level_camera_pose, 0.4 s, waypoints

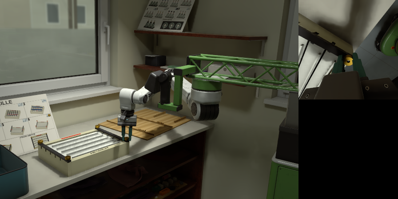R -99 586 1487, -1 100 -1, 100 1 0, 23. Base. Camera 678, 1 25 97, 100 -3 0
R475647622499600499600501500023 B500500500

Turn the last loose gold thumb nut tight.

R476647622498600499599501488014
